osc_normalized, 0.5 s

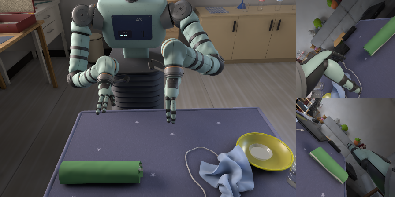R 578 -64 823, 46 0 -89, 89 1 46, 25, tips 47 87 62, 22 120 82, 4 129 85. L 617 162 861, 2 0 -100, -100 0 -2, 81, tips 13 11 103, 18 -89 104, 3 -90 105. Base. Camera 1252 126 1317, -84 -5 -54, -4 100 -3

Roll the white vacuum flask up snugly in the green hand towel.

done
